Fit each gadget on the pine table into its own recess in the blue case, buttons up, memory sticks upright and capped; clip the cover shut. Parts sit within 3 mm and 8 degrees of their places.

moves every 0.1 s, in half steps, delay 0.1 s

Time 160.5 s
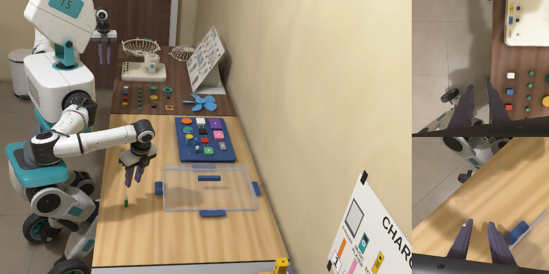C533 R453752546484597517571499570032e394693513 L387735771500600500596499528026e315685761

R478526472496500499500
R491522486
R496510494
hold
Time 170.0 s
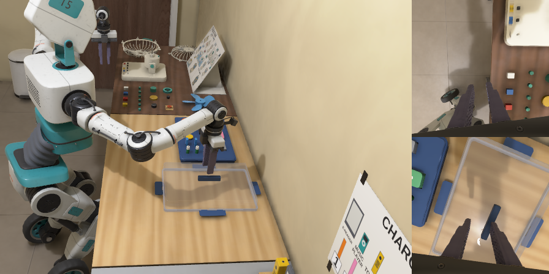C533 R525751576498600501529501404042e463703539 L387735771500600500596500528026e315685761

R511506476499528497500
R508504486499516497500
R502502494
R501500498500502500500
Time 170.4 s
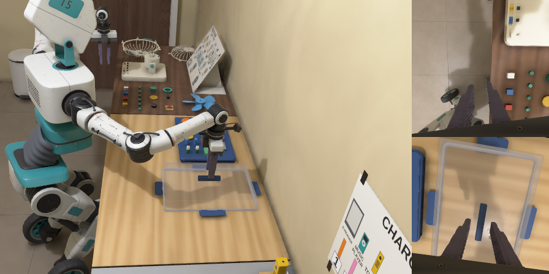C533 R527752571500600500511500401042e462703538 L387735771500600500596500528026e315685761

hold
hold
R499508502
R500518500
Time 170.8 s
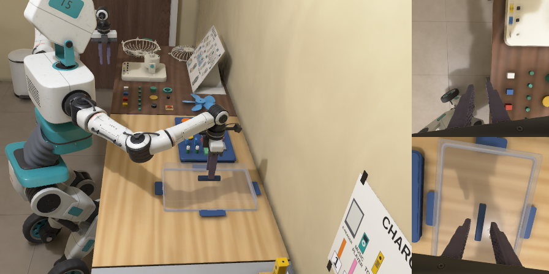C533 R527752571500600500511500401042e462704538 L387735771500600500596500528026e315685761

R501522498
R500522500
R499520502
R498518499
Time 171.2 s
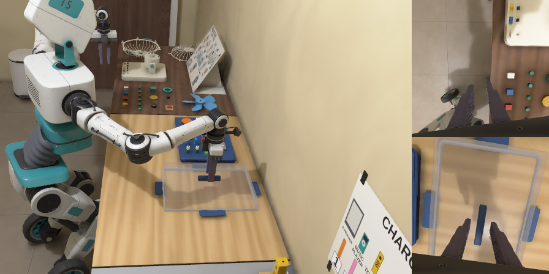C533 R527757571500600500511500401042e462704538 L387735771500600500596500528026e315685761

hold
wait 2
R500500500500500500465
hold
hold
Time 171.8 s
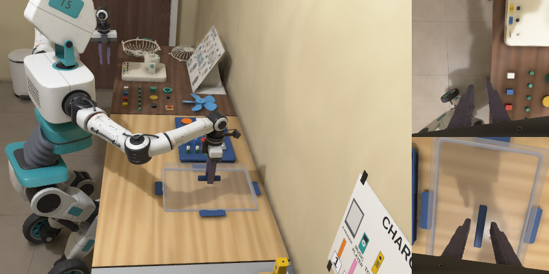C533 R527758571500600500511500401042e461705537 L387735771500600500596500528026e315685761

hold
hold
hold
R500488500
